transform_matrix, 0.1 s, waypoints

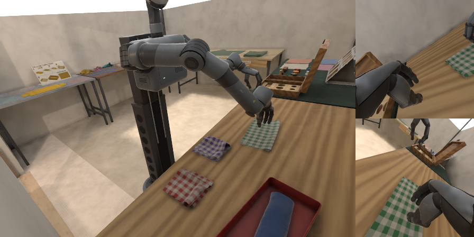R 555 165 872, 0 2 -100, 5 100 2, 29, tips 17 24 123, 26 69 125, 6 69 124, -15 69 121. L 412 465 960, 20 3 -98, -96 -18 -20, 28, tips 17 -25 124, 26 -69 125, 6 -69 125, -15 -69 121. Base. Camera 749 -716 1379, -58 66 -47, 78 61 -11
right matrix: -0.999 0.048 -0.003 0.555 0.048 0.999 0.019 0.165 0.004 0.019 -1.000 0.872; gripper: 0.029; thumb: 0.017 0.024 0.123; index: 0.026 0.069 0.125; middle: 0.006 0.069 0.124; ring: -0.015 0.069 0.121
left matrix: 0.182 -0.962 0.202 0.412 -0.983 -0.181 0.028 0.465 0.010 -0.203 -0.979 0.960; gripper: 0.028; thumb: 0.017 -0.025 0.124; index: 0.026 -0.069 0.125; middle: 0.006 -0.069 0.125; ring: -0.015 -0.069 0.121
base: 0.000 0.000 0.000

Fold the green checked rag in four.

right matrix: -1.000 -0.010 -0.004 0.558 -0.010 1.000 0.019 0.171 0.004 0.019 -1.000 0.869; index: 0.026 0.070 0.124; middle: 0.006 0.070 0.125; ring: -0.015 0.070 0.121
left matrix: 0.187 -0.960 0.208 0.411 -0.982 -0.186 0.027 0.471 0.013 -0.209 -0.978 0.963; index: 0.025 -0.069 0.125; ring: -0.015 -0.070 0.121
